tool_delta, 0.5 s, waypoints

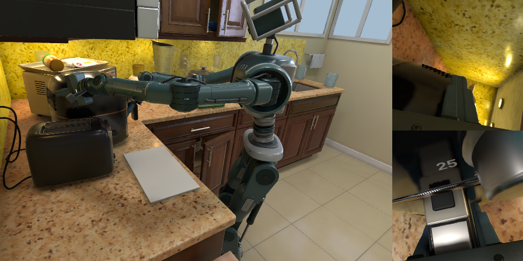R -328 448 1117, -43 82 -37, -65 0 76, 36. L -484 280 845, -91 30 28, -27 -95 13, 0. Base. Camera 549, 3 42 91, 100 -8 0

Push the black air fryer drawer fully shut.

R500500500500500500490 L502500500500499500500 B500500500
